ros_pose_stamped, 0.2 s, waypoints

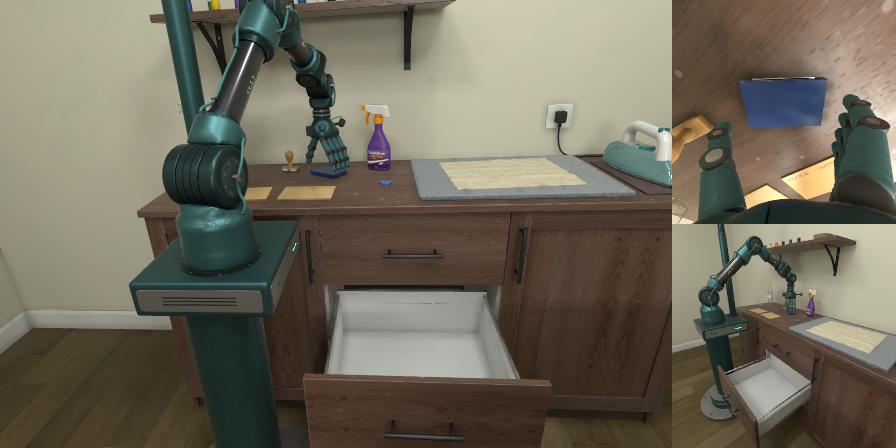R 172 610 850, -1 0 -100, 80 -60 -1, 126, tips 0 -76 145, 35 74 147, 12 74 147, -12 74 147, -35 74 147. Camera 370 -779 1209, -11 91 -39, 99 10 -6
pose: {position: {x: 0.1718, y: 0.6099, z: 0.8504}, orientation: {x: -0.894, y: -0.449, z: 0.005, w: 0.003}}
gripper: {position: 0.1261}
thumb: {thumb_x: 0.0000, thumb_y: -0.0758, thumb_z: 0.1446}
index: {index_x: 0.0345, index_y: 0.0741, index_z: 0.1465}
middle: {middle_x: 0.0115, middle_y: 0.0741, middle_z: 0.1465}
ring: {ring_x: -0.0115, ring_y: 0.0741, ring_z: 0.1465}
little: {little_x: -0.0345, little_y: 0.0741, little_z: 0.1465}

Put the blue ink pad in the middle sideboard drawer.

pose: {position: {x: 0.1845, y: 0.6211, z: 0.8337}, orientation: {x: -0.892, y: -0.452, z: 0.002, w: 0.007}}
thumb: {thumb_x: 0.0000, thumb_y: -0.0757, thumb_z: 0.1446}
index: {index_x: 0.0345, index_y: 0.0736, index_z: 0.1468}
middle: {middle_x: 0.0115, middle_y: 0.0736, middle_z: 0.1468}
ring: {ring_x: -0.0115, ring_y: 0.0736, ring_z: 0.1468}
little: {little_x: -0.0345, little_y: 0.0736, little_z: 0.1468}
